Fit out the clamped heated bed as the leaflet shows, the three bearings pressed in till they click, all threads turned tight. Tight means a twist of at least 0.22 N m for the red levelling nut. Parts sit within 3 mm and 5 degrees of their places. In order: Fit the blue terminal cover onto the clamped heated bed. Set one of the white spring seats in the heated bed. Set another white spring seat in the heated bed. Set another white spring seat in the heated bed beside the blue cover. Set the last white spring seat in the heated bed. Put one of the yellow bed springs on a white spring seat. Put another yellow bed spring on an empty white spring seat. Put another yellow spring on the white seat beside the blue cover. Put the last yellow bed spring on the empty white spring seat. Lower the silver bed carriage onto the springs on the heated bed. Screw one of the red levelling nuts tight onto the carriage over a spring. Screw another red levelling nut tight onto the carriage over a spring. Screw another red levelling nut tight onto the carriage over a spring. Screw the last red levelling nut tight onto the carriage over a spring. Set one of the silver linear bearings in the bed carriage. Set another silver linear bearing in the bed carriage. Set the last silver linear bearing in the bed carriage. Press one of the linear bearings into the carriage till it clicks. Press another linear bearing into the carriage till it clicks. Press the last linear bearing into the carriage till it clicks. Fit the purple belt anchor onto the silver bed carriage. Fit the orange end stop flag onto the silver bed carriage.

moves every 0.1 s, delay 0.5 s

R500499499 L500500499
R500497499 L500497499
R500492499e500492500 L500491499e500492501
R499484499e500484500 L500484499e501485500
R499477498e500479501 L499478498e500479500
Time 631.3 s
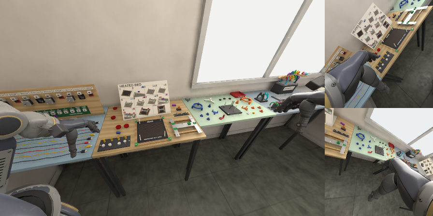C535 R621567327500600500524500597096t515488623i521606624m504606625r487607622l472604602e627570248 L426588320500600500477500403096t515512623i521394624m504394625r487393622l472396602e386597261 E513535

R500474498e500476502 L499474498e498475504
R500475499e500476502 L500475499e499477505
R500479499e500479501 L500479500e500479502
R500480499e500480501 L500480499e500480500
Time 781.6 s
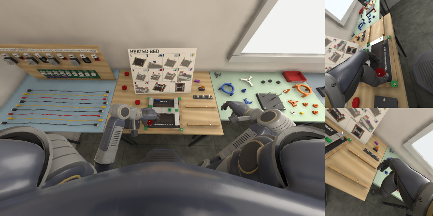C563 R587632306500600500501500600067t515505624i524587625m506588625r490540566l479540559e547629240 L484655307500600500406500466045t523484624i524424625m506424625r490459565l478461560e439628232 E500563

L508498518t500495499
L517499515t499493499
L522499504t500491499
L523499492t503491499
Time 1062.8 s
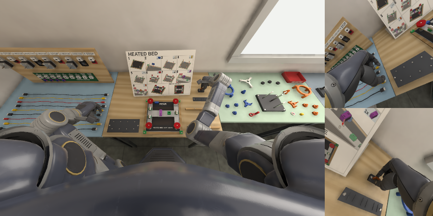C563 R576661373500600500502500600000t515536624i516555626m506543574r490540566l478539560e542621280 L417633309501600500498500400021t515478624i516428626m506457574r490460566l479461559e454629240 E500563

Rt501508497i501495497m500500497r500500497
Rm500500497r500500497l500500498
Rt501509498i501493497m500500497r500500497l500500498
R500498499
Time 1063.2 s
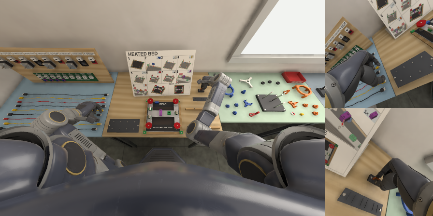C563 R576661373500600500502500600000t515536624i516552626m506543573r490540565l479539558e542621280 L417633309501600500498500400021t515478624i516428626m506457574r490460566l479461559e454629240 E500563

R500492499t500507498m500500497r500501497l500501498
R498484498
R490478492t501506498m500500497l500501498
R481476484
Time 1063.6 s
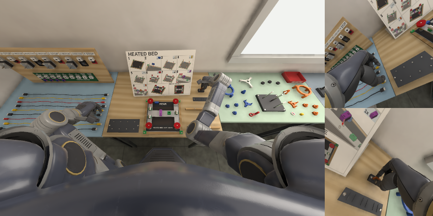C563 R576661373500600500502500600000t515537624i516554625m507544568r490540561l479539555e542621280 L417633309501600500498500400021t515478624i516428626m506457574r490460566l479461559e454629240 E500563

R469482474499499500500m500501498r499501499l500501499
R461488467498500500500
R458491465498500500500
R458492465498500500500r500502499l500501499
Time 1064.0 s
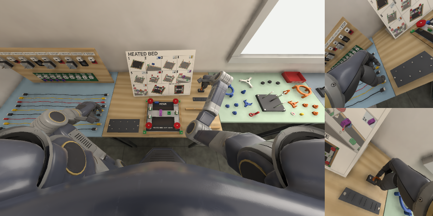C563 R575656372500600500502500600000t515538624i516554626m507544565r491541558l479540553e542621280 L417633309501600500498500400021t515478624i516428626m506457574r490460566l479461559e454629240 E500563

R458493465498500501500
R458493465498500501500
R458493465497500500500
R458492465
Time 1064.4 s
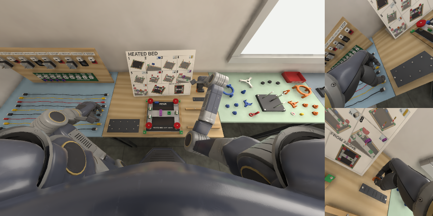C563 R561649361501600499502501600000t515537624i516554626m507545563r490541557l478541551e540625270 L417633309501600500498500400021t515478624i516428626m506457574r490460566l479461559e454629240 E500563

R458492465498500500500
R458493465
R458494466498501501500
R462496468497501501500
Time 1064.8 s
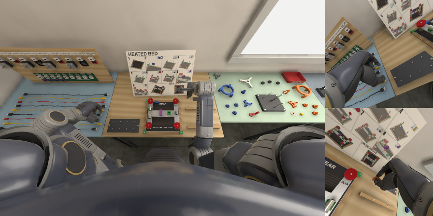C563 R542646346501600496502504600000t515537624i516554626m507545563r490543556l478542551e543629254 L417633309501600500498500400021t515478624i516428626m506457574r490460566l479461559e454629240 E500563

R473501477498500500500
R485506487
R494508494
R500508498
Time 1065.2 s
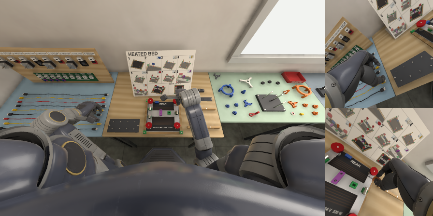C563 R523642331501600494502506600000t515537624i516554626m507545563r490543556l478542551e549630247 L417633309501600500498500400021t515478624i516428626m506457574r490460566l479461559e454629240 E500563

hold
R501501500
hold
hold
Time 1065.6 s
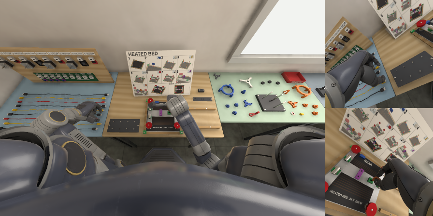C563 R513644323501600492502508600000t515537624i516554626m507545563r490543556l478542551e551630246 L417633309501600500498500400021t515478624i516428626m506457574r490460566l479461559e454629240 E500563

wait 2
R500499499501501500500
R500500499502502500500
R500500498502502500500
R500500498501502500500
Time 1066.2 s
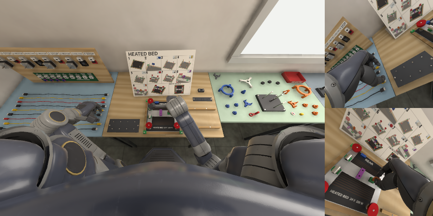C563 R513645323501600492502508600000t515537624i516554626m507545563r490543556l478542551e552630245 L417633309501600500498500400021t515478624i516428626m506457574r490460566l479461559e454629240 E500563

hold
R500499499501501500500
R500500499502502500500
R500501499
R500502499
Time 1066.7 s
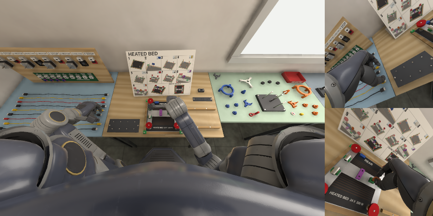C563 R513645323500600494505506600000t515537624i516554626m507545563r490543556l478542551e553630244 L417633309501600500498500400021t515478624i516428626m506457574r490460566l479461559e454629240 E500563

R501504499
R501506499
hold
hold
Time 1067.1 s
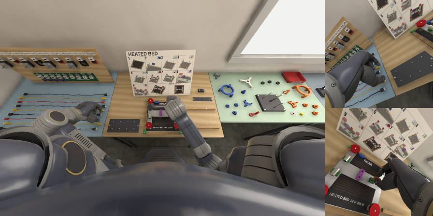C563 R512645323500600496507504600000t515537624i516554626m507545563r490543556l478542551e554630244 L417633309501600500498500400021t515478624i516428626m506457574r490460566l479461559e454629240 E500563

hold
hold
hold
R500503499
